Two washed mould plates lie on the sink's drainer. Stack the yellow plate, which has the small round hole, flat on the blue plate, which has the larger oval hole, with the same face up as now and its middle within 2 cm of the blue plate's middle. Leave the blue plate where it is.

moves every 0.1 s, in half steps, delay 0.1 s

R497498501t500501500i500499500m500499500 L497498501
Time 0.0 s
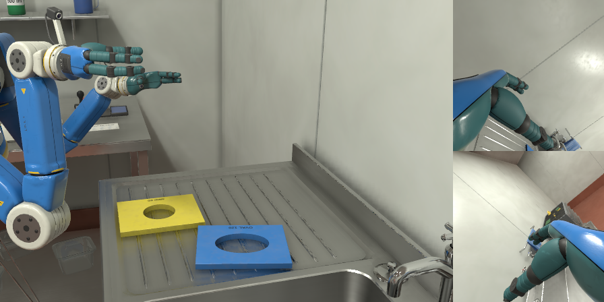C521 R463539462599498515516501401096t515488623i521606624m504606625e406623469 L454578600543484411410503456096t515512623i521394624m504394625e351646623

R503504504499500502500t500512501i500488501m500488500
R512514513497500505500t500511501i500487501
R518532522497500510500t500514501i500487501m500488500 L498496499
R521550530495500515500t500513500i500488500m500488500
R519566538494498521500t500512500i500489500m500488500e475528505
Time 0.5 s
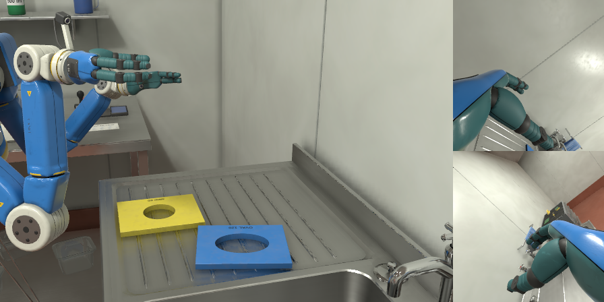C521 R466546466599505515515500401072t515504625i521589626m504591625e404626471 L454578600543484411410503456096t515512623i521394624m504394625e351646623

R514578543491498527500t500502500i500501500m500499500e472528506
R509588545489498530500t500510500i500496500m500497500e470530507
R505590545489498530500t500503500i500497500m500496500e471528508
R502592546490498533500t500510499i500492499e474526507
R498590544489500535500t501519497i500486498m500491498e476520508
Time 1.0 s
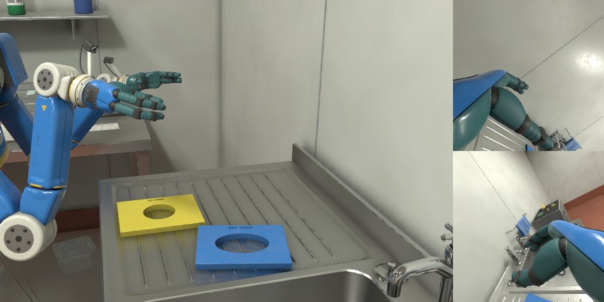C521 R469569477594530515517496402053t515514624i521581626m504583625e397633472 L454578600543484411410503456096t515512623i521394624m504394625e352646623

R495592542488500537500t500498500i500501500m500499500e474526530
R493590541489498535500i500504500e472528542
R492592543489498535500i500507501
R492592543489498535500
R491592540489498535500
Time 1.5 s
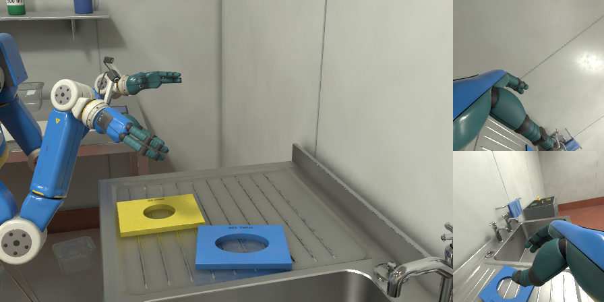C521 R467594488580559511520492402053t515513624i521581625m504581625e390639479 L454578600543484411410503456096t515512623i521394624m504394625e351646623

R490594538489498535500e475516510
R488594537490498533500e476514508
R490594538491498531500e475514510
R489584535492498525500e476514513
R492572530494500521500e479512512
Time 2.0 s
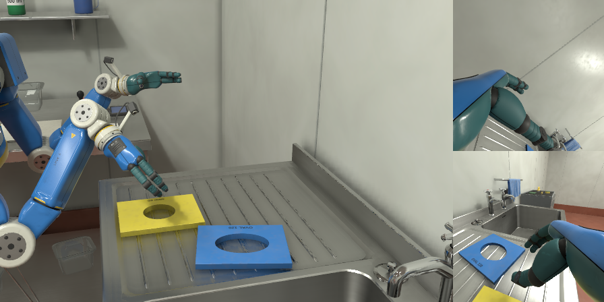C521 R464619497561579506524489403054t515512624i521581626m504581625e383643482 L454578600543484411410503456096t515512623i521394624m504394625e351646623

R491556522496500516500e482510509
R495540515497500510500
R496522507497500505500
R498508504
hold
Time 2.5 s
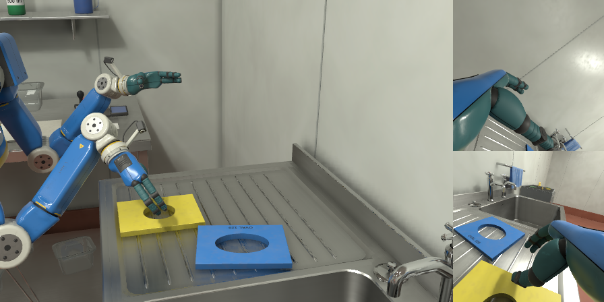C521 R463629501554584503525488404054t515512624i521581626m504581625e380645483 L454578600543484411410503456096t515512623i521394624m504394625e351646623

hold
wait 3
R497494496
hold
R496496498
hold
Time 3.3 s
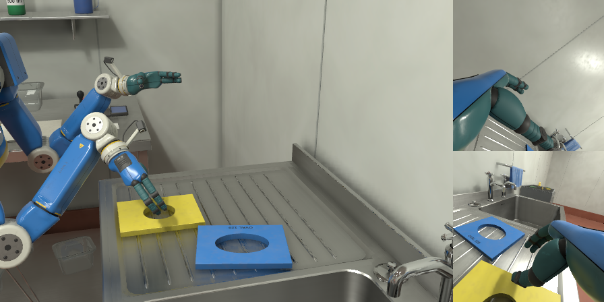C521 R463628501554584504525488404054t515512624i521581626m504581625e381644483 L454578600543484411410503456096t515512623i521394624m504394625e351646623

hold
R499500502
R499510515
R500526527
R501544530502500501500
R500556522
R499554511
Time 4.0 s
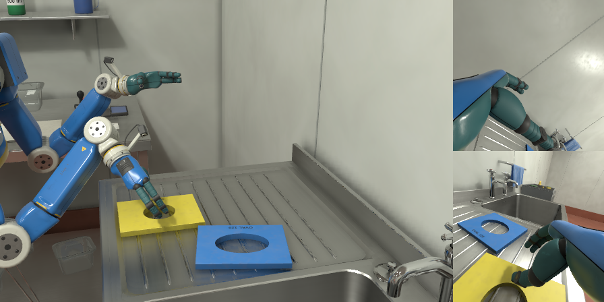C521 R464635506554584504525489404054t515512624i521581626m504581625e377646486 L454578600543484411410503456096t515512623i521394624m504394625e351646623

R496546503t500504500i500496500m500496500e478510491
R498530499t500508500m500498500
R499518497t500504500m500496500
Rt500508499i500495499m500497499
Rt500499500i500499500m500498500
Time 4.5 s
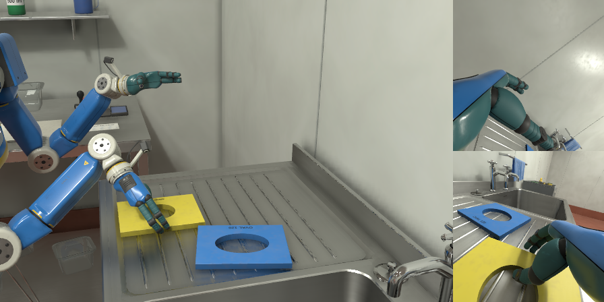C521 R464644507554584504525489404045t516518624i521577626m504578625e373648485 L454578600543484411410503456096t515512623i521394624m504394625e351646623

Rt499498500
Rt499503500m500496500
R498500499m500495500
Ri500499500m500495500 L498498499
Rt499503500m500501500
Rt499503500m500501500
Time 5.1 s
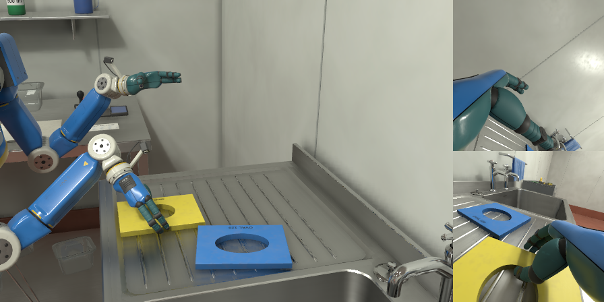C521 R463644506554584504524489404038t516522624i521576626m504575626e373648485 L454578600543484411410503456096t515512623i521394624m504394625e351646623

hold
Rt499503500
Rt499503500
Rt500504499i500496499m500498499
Rt501514497i500488498m500494499
Rt502524492i499482496m500490497
Rt502526491i499482496m500490497
Rt502527491i499482496m500489498
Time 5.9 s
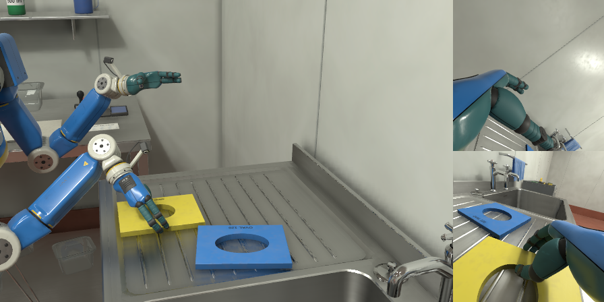C521 R463644507554584504525489404032t516526624i521573625m504575625e373648485 L454578600543484411410503456096t515512623i521394624m504394625e351646623

Rm500489497
Rt503527491m500488497
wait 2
R498488499
R498474499
R504452496501500498500
